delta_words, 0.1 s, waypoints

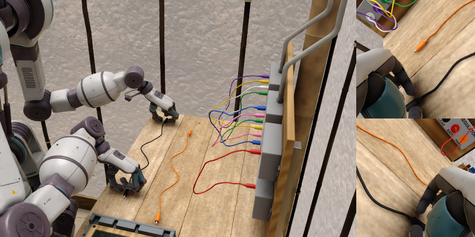R -174 865 922, 2 98 -22, 97 -7 -22, 11, tips 24 36 133, 26 81 135, 9 54 93. L -53 866 1388, 12 98 18, -95 6 30, 12, tips 24 -36 133, 26 -81 135, 9 -55 93. Base. Camera 872, 0 52 85, 100 0 0

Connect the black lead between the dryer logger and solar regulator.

R down 9 tipaway 0 open 1t500500500i500501500m499501500 L down 8 cw 1 open 2t500500500i500499500m500500500 B500500500
